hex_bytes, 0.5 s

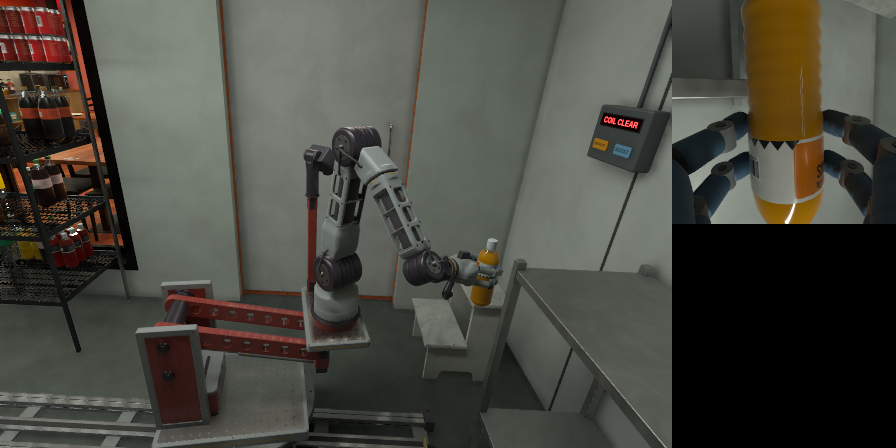R 446 515 906, 85 26 46, -47 1 88, 51, tips 19 -33 146, 18 35 146, -18 36 146, -18 -31 146. Base. Camera 1398, 1 39 92, 100 -3 0

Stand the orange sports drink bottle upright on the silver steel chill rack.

800807805800800800B59800800800800800800800800800800800800A0E79D620
